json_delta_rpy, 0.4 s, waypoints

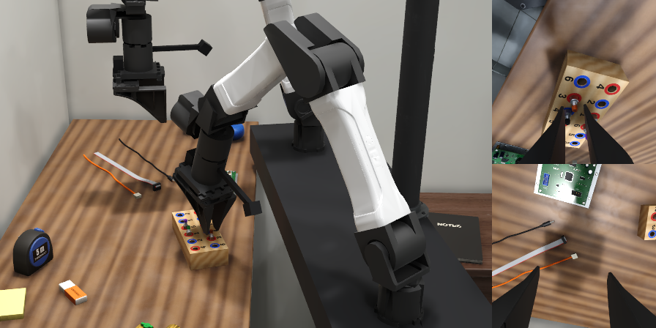R 359 -319 188, 1 1 -100, 1 100 1, 75. L 290 -57 60, 17 -29 -94, 85 52 -1, 22. Camera 421 1232 784, -13 -90 -42, -99 15 0

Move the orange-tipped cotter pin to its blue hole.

{"right": {"position": {"x": -0.1, "y": -0.1, "z": 0.0}}, "left": {"position": {"x": 0.8, "y": -0.4, "z": -1.3}, "rotation": {"roll": 0.0, "pitch": -0.1, "yaw": -0.2}, "grip": 0.02}}
